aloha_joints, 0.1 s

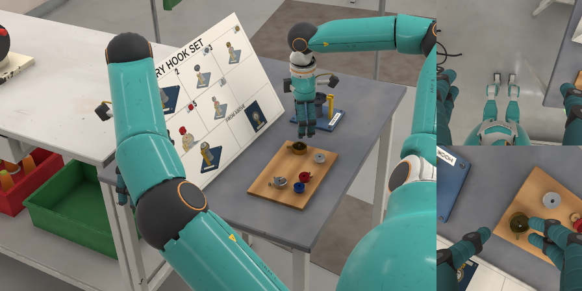R joints 61 123 -40 100 -63 81 65, 406 -523 76, 0 0 -100, -50 86 0, 47, tips 0 -32 145, 12 32 146, -12 32 146. L joints 157 30 -97 52 -50 103 -35, 527 -35 268, 0 0 -100, 0 -100 0, 126, tips 0 75 145, 12 -74 147, -12 -74 147. Torso joints 361. Base. Camera 11 673 955, 38 -71 -59, -91 -42 -7
[2.734, 0.522, -1.688, 0.904, -0.880, 1.790, -0.615, 1.00, 0.000, 0.075, 0.145, 0.012, -0.074, 0.147, -0.012, -0.074, 0.147, 1.072, 2.141, -0.706, 1.741, -1.096, 1.411, 1.138, 0.37, 0.000, -0.032, 0.145, 0.012, 0.032, 0.146, -0.012, 0.032, 0.146, 0.361, 0.000, 0.000, 0.000]

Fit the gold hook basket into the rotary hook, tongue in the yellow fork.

[2.734, 0.522, -1.687, 0.904, -0.880, 1.789, -0.615, 1.00, 0.000, 0.075, 0.145, 0.012, -0.074, 0.147, -0.012, -0.074, 0.147, 1.066, 2.129, -0.697, 1.785, -1.104, 1.395, 1.152, 0.38, 0.000, -0.032, 0.146, 0.012, 0.032, 0.146, -0.012, 0.032, 0.146, 0.361, 0.000, 0.000, 0.000]
